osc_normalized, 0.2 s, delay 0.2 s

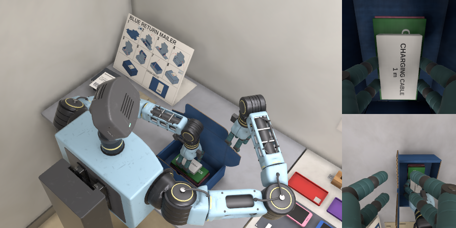R 463 -186 273, 1 10 -99, -100 2 0, 30, tips 19 -23 131, 19 23 131, -19 23 131, -19 -23 131. L 390 -32 59, 0 0 -100, 100 -1 0, 50, tips 19 33 131, 19 -33 131, -19 -33 131, -19 33 131. Base. Camera -309 -546 1410, 48 43 -77, 66 -75 0

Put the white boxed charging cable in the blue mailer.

[0.000, 0.000, 0.000, 0.000, 0.000, 0.000, 0.48, 0.000, 0.000, 0.000, 0.000, 0.000, 0.000, 0.000, 0.000, 0.000, 0.000, 0.000, 0.000, 0.005, 0.000, -0.004, 0.000, 0.000, 0.000, 0.38, 0.000, 0.000, 0.000, 0.000, 0.000, 0.000, 0.000, 0.000, 0.000, 0.000, 0.000, 0.000, 0.000, 0.000, 0.000]
